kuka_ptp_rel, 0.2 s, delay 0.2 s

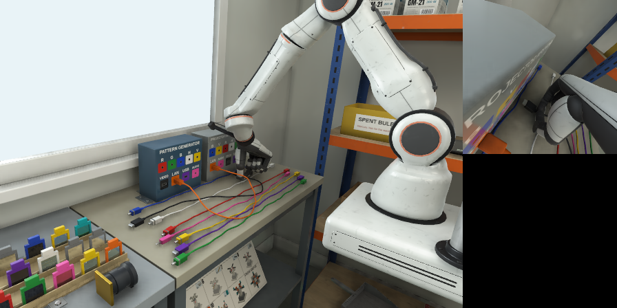R joints -3 32 114 -71 54 123, 589 -109 -2, 8 0 -100, 2 -100 0, 0, tips 24 57 155, 27 75 156, 10 64 89, -14 61 80, -31 59 73. Torso joints 486. Base. Camera 6 783 427, 56 -77 -30, -79 -61 6

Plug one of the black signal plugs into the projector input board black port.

GRIP(2.1)
SET_thumb({thumb_x -0.5, thumb_y -9.6, thumb_z 1.4})
SET_index({index_x -1.7, index_y 10.6, index_z 1.2})
SET_middle({middle_x -0.6, middle_y -1.3, middle_z 6.9})
SET_ring({ring_x 0.2, ring_y -2.2, ring_z 7.1})
SET_little({little_x 0.4, little_y -1.6, little_z 5.5})
